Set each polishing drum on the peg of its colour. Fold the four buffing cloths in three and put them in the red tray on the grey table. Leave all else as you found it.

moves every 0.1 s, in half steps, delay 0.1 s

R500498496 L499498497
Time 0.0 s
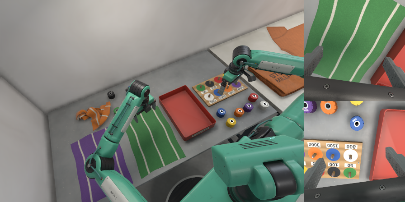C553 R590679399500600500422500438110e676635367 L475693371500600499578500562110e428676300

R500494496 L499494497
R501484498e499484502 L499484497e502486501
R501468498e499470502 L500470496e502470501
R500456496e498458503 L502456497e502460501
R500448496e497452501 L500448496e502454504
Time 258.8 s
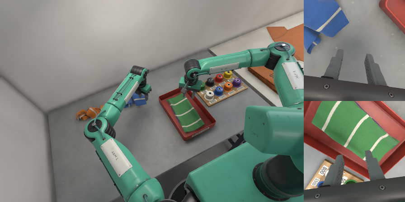C553 R538693399500600499405500531039e629627397 L470706410500600500585500447039e437644323

R487502513500462500500 L491512506502468501500
R486502515500462500500 L491512506502468501500
R487500513500462500500 L490514508500466500500
R487500513500462500500 L492514509501466498500
R487500513500462500500 L493512508501468498500
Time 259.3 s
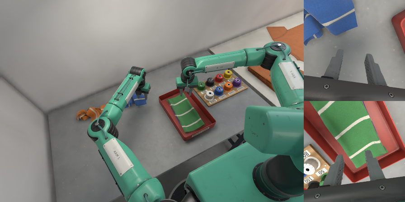C553 R534693403500600500400500495039e625628398 L467710413500600500597500475039e439647324

R487500513500462500500 L491510506500468500500
R487500513502464501500 L491510506500468500500
R491500511502472501500 L494510506500474500500
R494500506500480500500 L496506502502482501500
R496498502 L498502499
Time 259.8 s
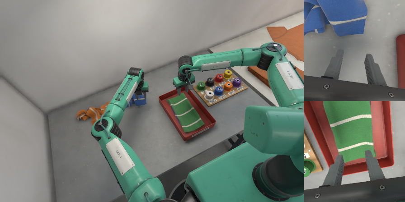C553 R531694407500600500407500463039e622628398 L465713415501600500600499504039e441649325

L499498497500498500500
hold
hold
L500512504500498500500
L498528511500496500500
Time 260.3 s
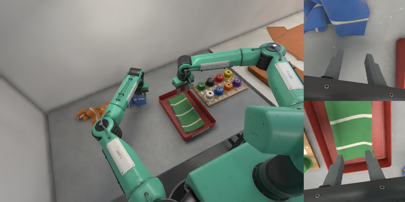C553 R530694408500600500409500459039e622628398 L465714416500600500600500508039e442650326

L499546513500492500500
L499554518502490501500e541520520
L500560516502492501500e547524524
L499558513500494500500e549524520
L499546506500496500500
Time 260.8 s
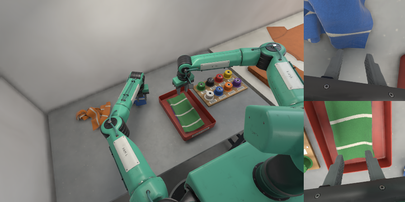C553 R530694408500600500409500459039e622628398 L464726420500600500599500514039e450654329

L500532500
L499522497
L499518497
L499512497
L500508496
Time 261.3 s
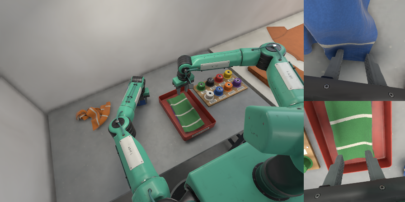C553 R530694408500600500409500459039e622628398 L464736422500600500599500516039e455659331

hold
L500504496
hold
hold
L500504496501500498492
hold
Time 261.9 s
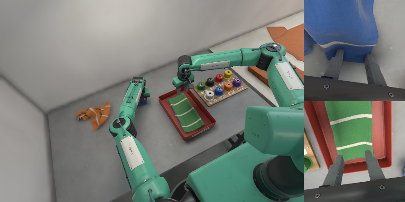C553 R530694408500600500409500459039e622628398 L464736422500600500599500516040e455659331

hold
hold
L500504496498500499493
hold
hold
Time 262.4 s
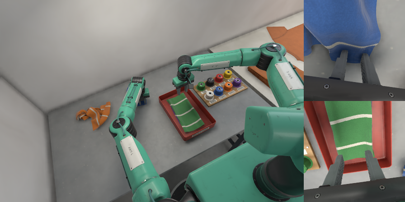C553 R530694408500600500409500459039e622628398 L464736422500600500599500516025e455659331

L503504495
L503504495501500498494
hold
hold
hold
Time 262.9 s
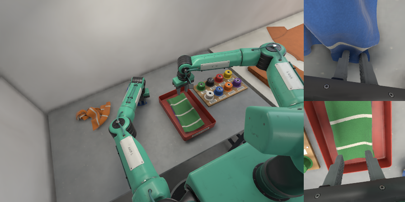C553 R530694408500600500409500459039e622628398 L464736422500600500599500516019e455659331

L500504496500500500492
hold
hold
hold
L500504496498500499496
hold
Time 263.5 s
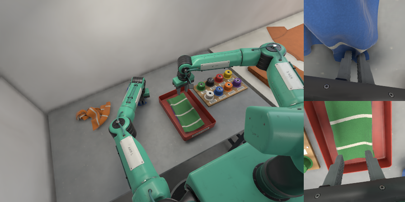C553 R530694408500600500409500459039e622628398 L464736422499600500599501516011e455659331

L502504497501500498503
hold
L500504496500500500495
hold
hold
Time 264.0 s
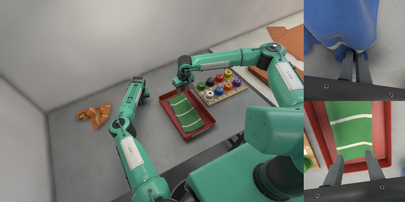C553 R530694408500600500409500459039e622628398 L464736422500600500599500517006e455659331

hold
hold
hold
L503486490
L506468483
L514452469500498500500
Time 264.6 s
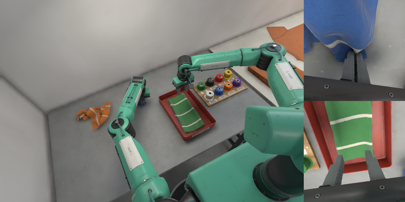C553 R530694408500600500409500459039e622628398 L465735421499600500599500517002e454659330

L524448453498494499500
L530458439499490497500e447488468
L533474431499488497500e449494464
L535484427500488500500
L537486427498488499500
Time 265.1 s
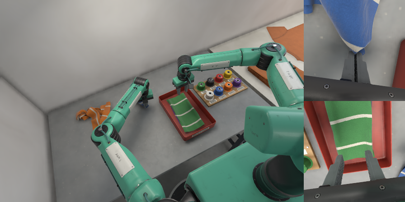C553 R530694408500600500409500459039e622628398 L472725407500600501597500524002e439655322

L537486427498488499500
L535488427498488499500
L534492425498490499500e474504473
L534496425500492500500e476502474
L534500425500492500500
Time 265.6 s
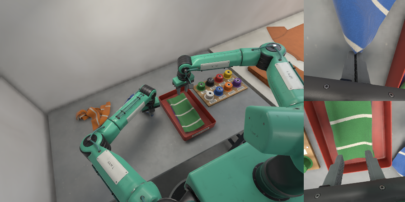C553 R530694408500600500409500459039e622628398 L481722387500600500594500534002e429657312

L532502424498494499500
L530502424498494499500
L530500424500494500500
L531502425500494500500e486508477
L530502427498496499500e488506481
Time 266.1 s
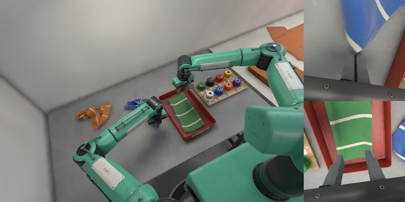C553 R530694408500600500409500459039e622628398 L490723367500600501592500539002e424659304

L524500442498496499500
L515500460
L508500479
hold
hold
